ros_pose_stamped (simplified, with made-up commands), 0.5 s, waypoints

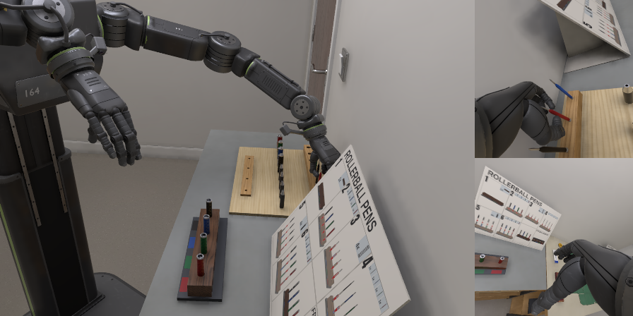R 510 -147 349, 0 0 -100, 100 0 0, 81, tips 13 -10 103, 18 89 104, 3 90 105, -11 90 102, -24 88 86. L 643 399 77, 0 0 -100, -95 32 0, 7, tips 15 -25 91, 15 -54 92, 5 -37 62, -8 -33 56, -18 -32 50. Base. Camera 977 -480 616, -51 73 -46, 81 58 2
right_pose: {position: {x: 0.5097, y: -0.1470, z: 0.3489}, orientation: {x: -0.708, y: -0.706, z: 0.001, w: 0.001}}
right_gripper: {position: 0.0806}
right_thumb: {thumb_x: 0.0125, thumb_y: -0.0104, thumb_z: 0.1033}
right_index: {index_x: 0.0177, index_y: 0.0890, index_z: 0.1043}
right_middle: {middle_x: 0.0033, middle_y: 0.0896, middle_z: 0.1053}
right_ring: {ring_x: -0.0105, ring_y: 0.0899, ring_z: 0.1022}
right_little: {little_x: -0.0237, little_y: 0.0878, little_z: 0.0858}
left_pose: {position: {x: 0.6429, y: 0.3995, z: 0.0775}, orientation: {x: 0.585, y: -0.811, z: -0.001, w: 0.001}}
left_gripper: {position: 0.0073}
left_thumb: {thumb_x: 0.0148, thumb_y: -0.0254, thumb_z: 0.0906}
left_index: {index_x: 0.0148, index_y: -0.0538, index_z: 0.0922}
left_middle: {middle_x: 0.0053, middle_y: -0.0367, middle_z: 0.0620}
left_ring: {ring_x: -0.0085, ring_y: -0.0335, ring_z: 0.0557}
left_little: {little_x: -0.0184, little_y: -0.0325, little_z: 0.0497}
base: {forward: 0.0000, left: 0.0000, turn_left: 0.000}

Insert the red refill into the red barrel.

right_pose: {position: {x: 0.5097, y: -0.1471, z: 0.3488}, orientation: {x: -0.708, y: -0.706, z: 0.000, w: 0.001}}
left_pose: {position: {x: 0.6437, y: 0.3999, z: 0.0782}, orientation: {x: 0.585, y: -0.811, z: -0.001, w: 0.001}}
left_gripper: {position: 0.0000}
left_thumb: {thumb_x: 0.0148, thumb_y: -0.0307, thumb_z: 0.0907}
left_index: {index_x: 0.0165, index_y: -0.0423, index_z: 0.0913}
left_middle: {middle_x: 0.0053, middle_y: -0.0368, middle_z: 0.0619}
left_ring: {ring_x: -0.0085, ring_y: -0.0336, ring_z: 0.0558}
left_little: {little_x: -0.0181, little_y: -0.0324, little_z: 0.0497}
base: {forward: 0.0001, left: 0.0000, turn_left: 0.000}
